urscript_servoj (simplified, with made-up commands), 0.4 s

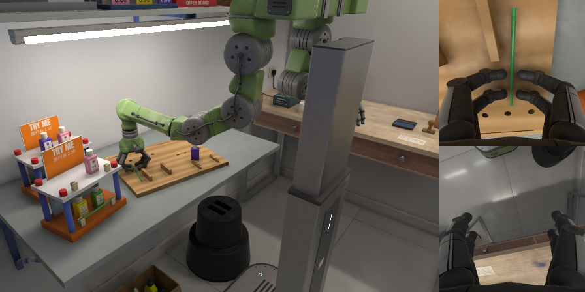R joints 100 -21 79 52 125 142 39, 10 -592 127, 0 0 -100, 97 -24 0, 126, tips 18 -74 147, 18 74 147, -18 74 147, -18 -74 147. L joints 14 4 42 53 138 122 13, 530 304 22, -1 -1 -100, 36 93 -1, 14, tips 18 15 130, 18 -15 131, -18 -14 130, -18 14 130. Torso joints 840. Base. Camera -438 958 677, 57 -70 -44, -77 -64 2
right: servoj([1.7485, -0.3665, 1.3703, 0.9109, 2.1783, 2.4714, 0.6730])
right: rq_move(0)
right: set_thumb([0.018, -0.074, 0.147])
right: set_index([0.018, 0.074, 0.147])
right: set_middle([-0.018, 0.074, 0.147])
right: set_ring([-0.018, -0.074, 0.147])
left: servoj([0.2359, 0.0665, 0.7254, 0.9210, 2.4121, 2.1294, 0.2292])
left: rq_move(227)
left: set_thumb([0.018, 0.015, 0.130])
left: set_index([0.018, -0.015, 0.131])
left: set_middle([-0.018, -0.014, 0.130])
left: set_ring([-0.018, 0.014, 0.130])
set_torso([0.840])
set_base([0.000, 0.000, 0.0000])

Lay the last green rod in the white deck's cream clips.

left: servoj([0.2335, 0.0707, 0.7075, 0.9210, 2.4232, 2.1046, 0.2448])
left: rq_move(229)
left: set_thumb([0.018, 0.012, 0.130])
left: set_index([0.018, -0.013, 0.130])
left: set_middle([-0.018, -0.013, 0.130])
left: set_ring([-0.018, 0.013, 0.130])
